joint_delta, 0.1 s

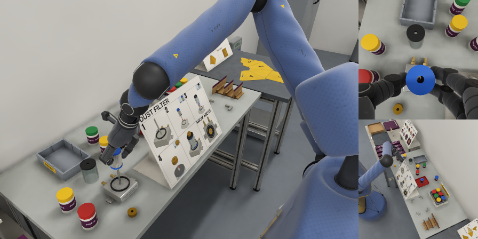R joints 137 8 -109 117 -62 13 -83, 649 148 175, 40 9 -91, 21 -98 0, 31, tips 0 -27 176, 15 28 178, -15 25 178. Torso joints 494. Base. Camera 46 486 774, 56 -60 -56, -73 -69 1

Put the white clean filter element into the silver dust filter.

R495497497504501491504484t500513496i500488497m500491498 B500500500
